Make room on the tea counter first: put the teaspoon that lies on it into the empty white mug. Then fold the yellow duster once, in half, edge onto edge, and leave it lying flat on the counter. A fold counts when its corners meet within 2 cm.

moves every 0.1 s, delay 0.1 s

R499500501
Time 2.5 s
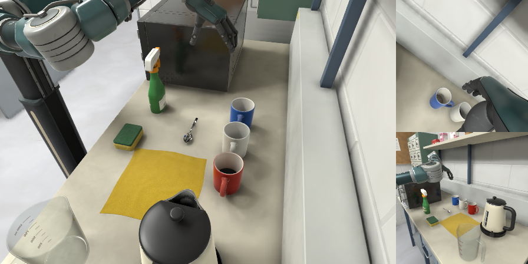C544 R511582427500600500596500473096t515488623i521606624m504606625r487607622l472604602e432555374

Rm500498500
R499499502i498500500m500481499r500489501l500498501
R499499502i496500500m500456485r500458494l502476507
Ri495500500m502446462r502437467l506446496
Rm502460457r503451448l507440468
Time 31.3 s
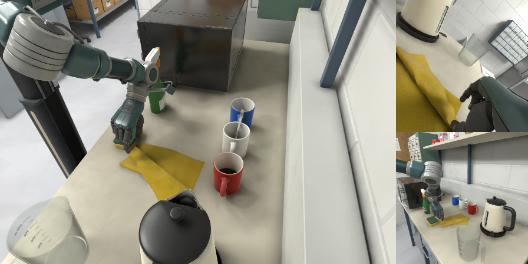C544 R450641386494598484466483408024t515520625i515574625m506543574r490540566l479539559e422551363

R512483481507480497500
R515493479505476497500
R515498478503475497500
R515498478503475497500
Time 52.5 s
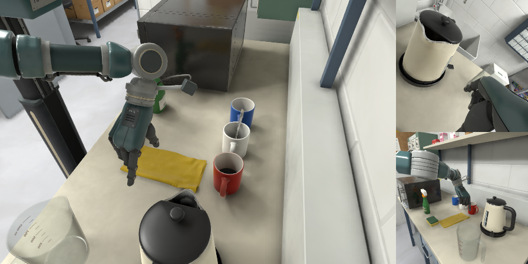C544 R469614344501600504463504407071t515488623i515604624m506544574r490540566l478539560e400544346

hold
hold
hold
R499499502
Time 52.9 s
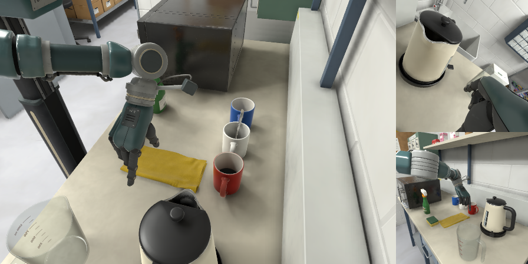C544 R469614344501600503463504407071t515488623i515604624m506544574r490540566l478539560e400544346

hold
hold
hold
hold
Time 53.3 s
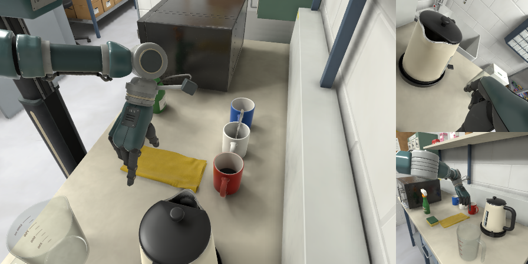C544 R469614344501600503463504407071t515488623i515604624m506544574r490540566l478539560e400544346

hold
hold
hold
hold
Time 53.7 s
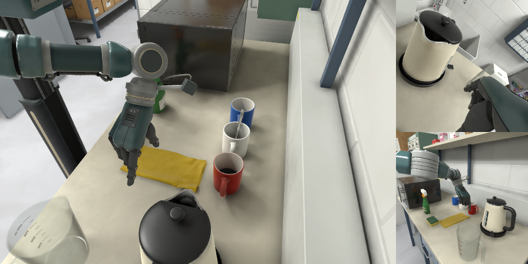C544 R469614344501600503463504407071t515488623i515604624m506544574r490540566l478539560e400544346

done
